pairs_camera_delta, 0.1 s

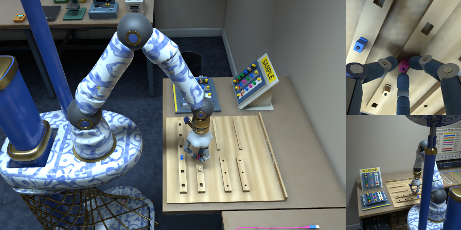R 99 154 1138, 1 71 71, 100 -3 1, 19, tips 0 -17 147, 15 9 147, -16 9 146. Base. Camera 962, -1 -70 -71

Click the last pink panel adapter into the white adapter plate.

position x=+0 y=+0 z=+0 grip=-8 thumb thumb_x=+0 thumb_y=+5 thumb_z=+0 index index_x=-5 index_y=-3 index_z=+0 middle middle_x=+4 middle_y=-2 middle_z=+0 | base forward=+0 left=+0 turn_left=+0.0
